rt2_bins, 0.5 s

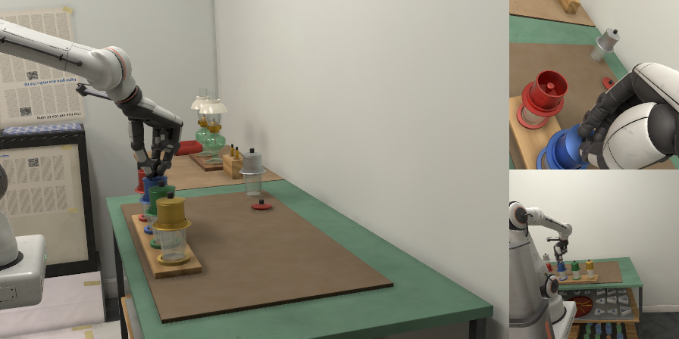R 469 57 966, 1 4 -100, 79 61 4, 3, tips 21 52 176, 34 76 178, 9 77 177, -14 60 82, -31 59 74. Base. Camera 307 -1441 1270, 26 94 -21, 96 -28 -3

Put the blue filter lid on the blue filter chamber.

0 132 130 147 127 128 125 218 128 119 128 128 139 128 128 138 128 128 127 130 128 127 130 128 128 128
